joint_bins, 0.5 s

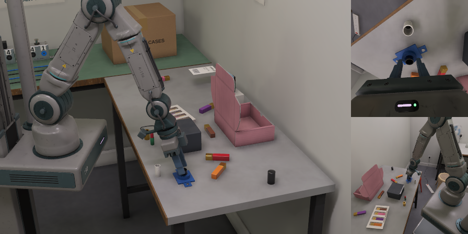R joints 5 26 2 135 -5 2 1, 477 -20 41, 29 0 -96, 0 100 -1, 38. Torso joints 498. Base. Camera 690 -1487 941, -14 89 -44, 99 14 -4

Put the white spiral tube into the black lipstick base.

135 101 137 131 131 202 127 87 128 128 128 128
